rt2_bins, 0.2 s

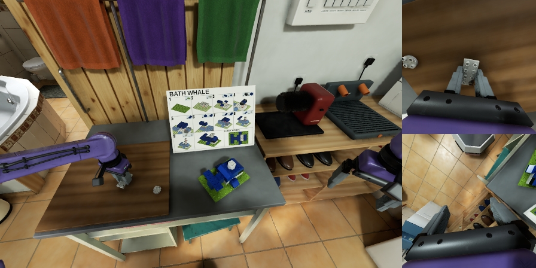R 351 -376 237, 0 0 -100, 50 86 0, 94. L 448 345 43, 0 0 -100, 21 98 0, 31. Base. Camera 132 6 633, 71 5 -70, 7 -100 0

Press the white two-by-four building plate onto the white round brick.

0 128 128 128 128 128 128 0 131 110 144 128 128 133 254 128 128 128
